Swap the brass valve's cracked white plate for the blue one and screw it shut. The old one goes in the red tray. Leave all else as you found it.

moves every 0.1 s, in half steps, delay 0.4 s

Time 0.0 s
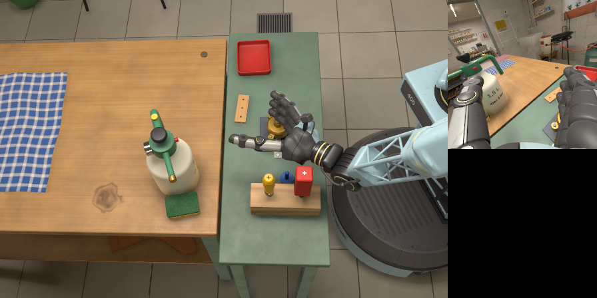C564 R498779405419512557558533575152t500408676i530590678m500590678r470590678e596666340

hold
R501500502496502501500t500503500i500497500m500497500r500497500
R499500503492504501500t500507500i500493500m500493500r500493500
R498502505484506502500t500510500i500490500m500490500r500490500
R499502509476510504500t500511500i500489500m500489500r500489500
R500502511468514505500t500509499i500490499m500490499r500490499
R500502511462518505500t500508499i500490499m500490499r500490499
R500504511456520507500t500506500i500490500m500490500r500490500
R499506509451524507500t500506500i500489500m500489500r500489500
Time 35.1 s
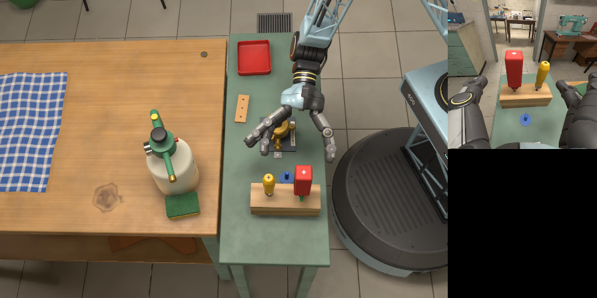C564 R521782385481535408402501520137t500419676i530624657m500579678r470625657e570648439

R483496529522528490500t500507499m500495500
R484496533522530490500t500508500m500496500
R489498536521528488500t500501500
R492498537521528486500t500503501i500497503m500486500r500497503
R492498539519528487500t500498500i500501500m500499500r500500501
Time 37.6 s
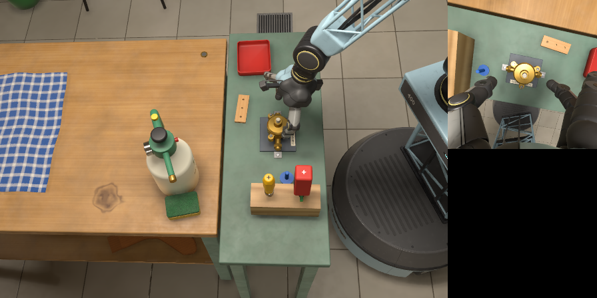C564 R517798422479598498494500600102t500435676i530623658m500561678r470622659e596635408

R502504499501502497500
hold
hold
hold
hold
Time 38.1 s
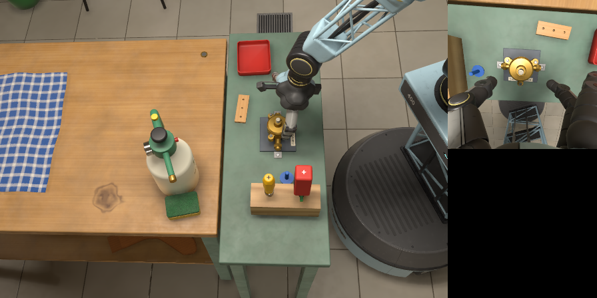C564 R518801424485599501503500600102t500435676i530623658m500561678r470622659e592637404

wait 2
R492516501500502500500t500503500m500498500r500502498
R482534502t500506500m500494500
R475544500t500509500m500491500
R477544502t500511500m500489500r500503497
R487538500m500488500
R494532502t500506500m500488500
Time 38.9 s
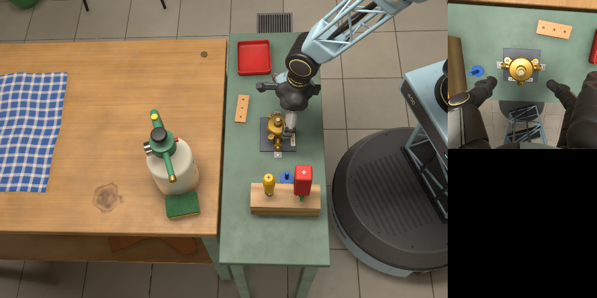C564 R517803424486599501504500600101t500436676i530623658m500561678r470622659e587639404

R500516500t500505500m500488500
Rt500507500m500495500
Rt500509500m500495500
Rt500511500m500496500
Rt500501499i500501499m500496499r500503497
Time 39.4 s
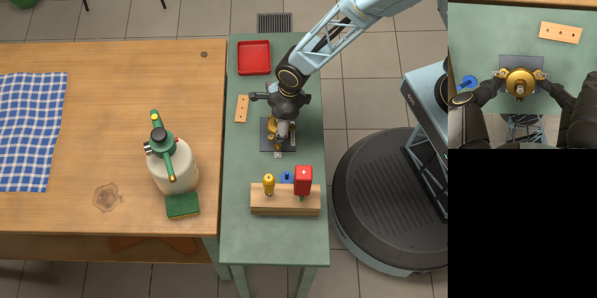C564 R513814424486599501504500600074t500447676i530623658m500545678r470621660e576644405

R501500502t500502499i500498501m500491498r500501499
Rt500504499i500494505m500486497r500496503
R500500500t500506499i500492507m500488498r500493505
Rt500509499i500493505m500487498r500493505
Ri500494504m500488498r500496503
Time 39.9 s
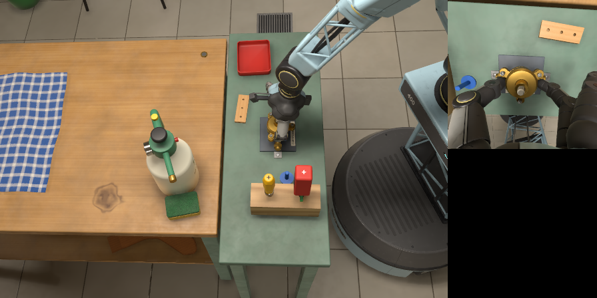C564 R513814424485599501504500600063t500454676i530623659m500540678r470620661e576644405

Ri500495503r500499500
Ri500493504r500501499
Ri500493504r500501499
Ri500492504
Ri500493504
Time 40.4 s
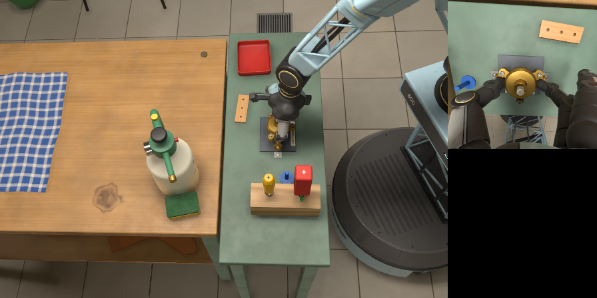C564 R513814424485599501504500600061t500453676i530611668m500538678r470607671e576644405

Ri500494503
Ri500494503
R500494500
R500490500
R500486500
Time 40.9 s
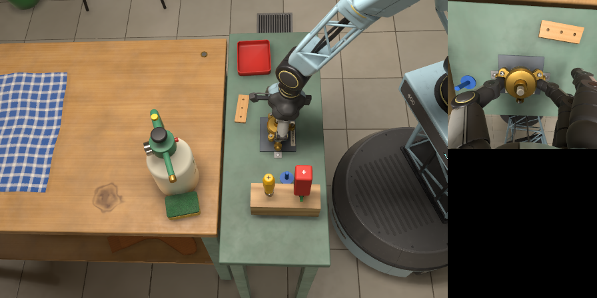C564 R513814424485599501504500600061t500453676i530600674m500538678r470603673e576644405

R501484502
R500472500
R500456500
R500438500
R497434503500496500500
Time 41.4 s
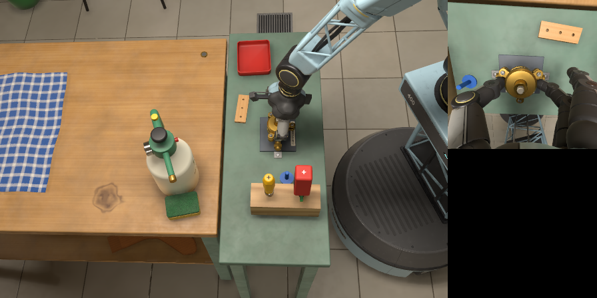C564 R513812424485599501504500600061t500453676i530596676m500538678r470603673e578643404

R481452513500484500500
R462478524500472500500
R451502530500466500500
R449514531500464500500
R452520532500464500500
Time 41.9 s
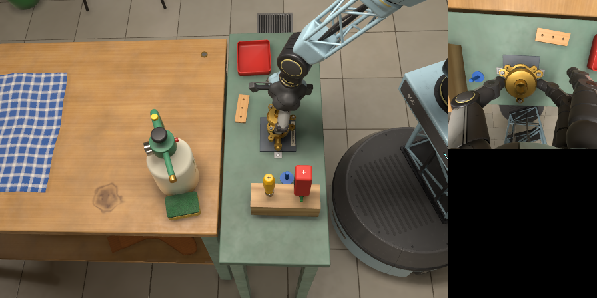C564 R513798424485599500501500600061t500453676i530596676m500538678r470603673e590638405

R454520531500464500500
R458518532498464501500
R462516530498464501500
R466516531501464502500
R472516529501464502500
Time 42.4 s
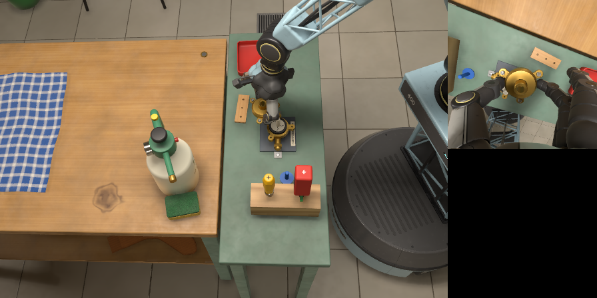C564 R500801432486599496469500595061t500453676i530596676m500538678r470603673e577643412

R478514527500464500500
R480514528500466500500
R486514526501466502500
R490514525499464503500
R494514525498464501500
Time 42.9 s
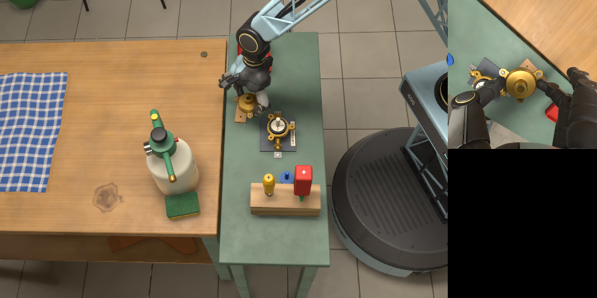C564 R490806440489599491438500578061t500453676i530596676m500538678r470603673e567648422

R494514525500464500500
R495516523500464500500
R497520522500468500500
R498526518500480500500
R500528506501490502500
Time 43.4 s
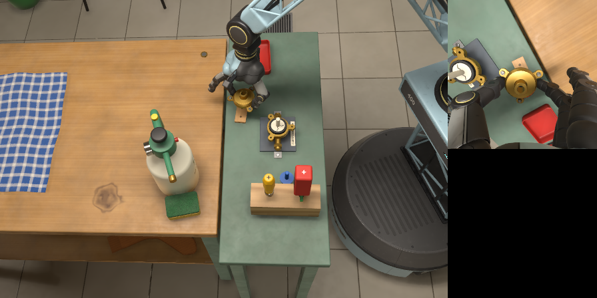C564 R487810447492599487415500553061t500453676i530596676m500538678r470603673e561653432

R500520500
R501510502
R501504502500500500500
R500502500
R500500500
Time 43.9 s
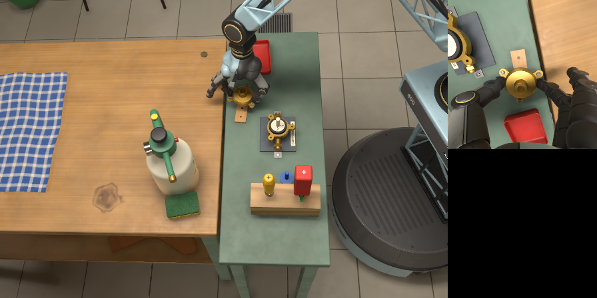C564 R486817451495599486406500534061t500453676i530596676m500538678r470603673e557657437

hold
hold
R497512499500498500500
R495526498500496500500
R497530499
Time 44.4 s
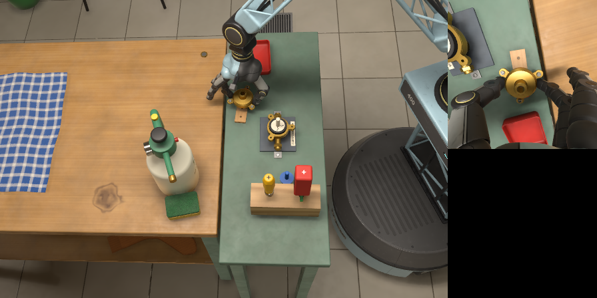C564 R486818451494599486406499534061t500453676i530596676m500538678r470603673e556657438

R500522500500498500500
R500510500
hold
R500500500
hold
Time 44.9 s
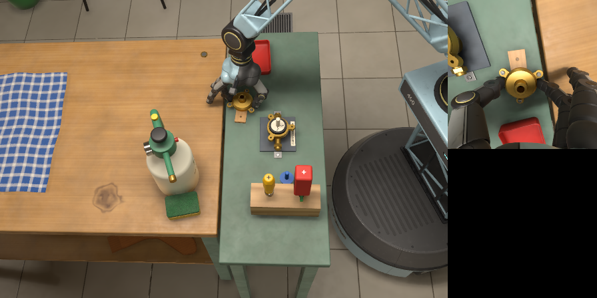C564 R486824451495599486405500532061t500453676i530596676m500538678r470603673e553661439

Rt500506499i500499500m500490498r500504498
Rt500502500m500497500r500501499
R500498500t500499500i500501500m500501500r500501500
Ri500501500r500499501
Rt500499500m500501500
Rt500499500
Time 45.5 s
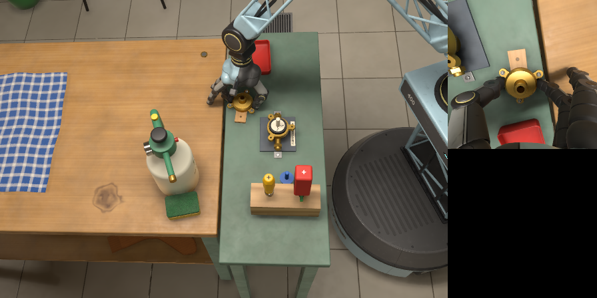C564 R486824451495599486405500531061t500453676i530595676m500538678r470605672e552661439

Rt500497500i500503498m500504500r500502499
Rt500493500i500512494m500509500r500509494
Rt500494500i500517490r500510493
Rt500497500i500521487r500514489
Rt500501500i500516488r500510492
Rt500502500i500512491
Rt500503500i500507494
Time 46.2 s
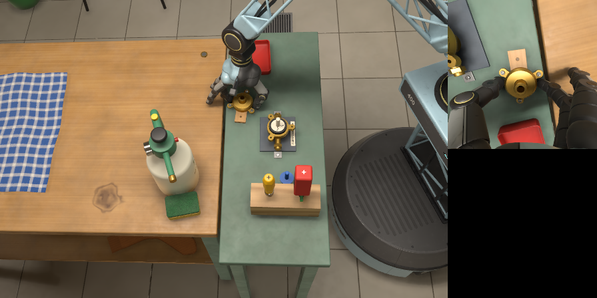C564 R486824451495599486405500531073t500448676i530603673m500545678r470608670e553661439

R500496500t500502500i500504496m500498500r500510491
R500480500t500504500m500495500
R503462497t500507500m500491500r500509492
R513442489494504502500t500510500m500489500
R525430481489510504500t500511500m500495500
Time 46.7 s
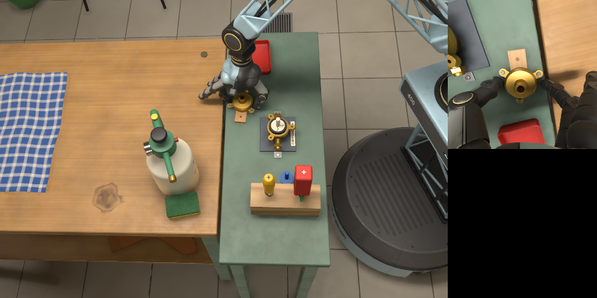C564 R486824451495599486405500531077t500448676i530623658m500548678r470615665e553661439

R541430473483516506500t500505500m500495500
R552440460479520507500t500505500
R557452457475520509500t500502499i500499501m500495499r500504496
R559462456476520511500t500506499i500497503m500491498r500501499
R559472456477522512500t500501500i500501500m500499500r500505496
